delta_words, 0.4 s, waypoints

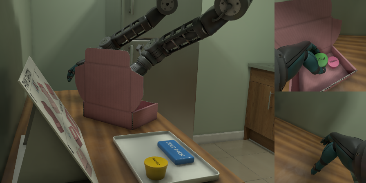R -266 269 1361, -13 97 -22, -96 -18 -20, 96, tips 15 -12 123, 21 106 124, 4 106 125, -13 107 122. L -63 260 1108, -31 91 28, 67 0 75, 45, tips 15 -18 124, 21 -78 125, 4 -78 125, -12 -72 122. Base. Camera 365, 0 23 97, 100 -2 0

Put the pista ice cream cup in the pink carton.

R right 0 L left 2 down 54 near 7 tipaway 0 close 15t501480495i499514498m500508499r500500500 B500500500
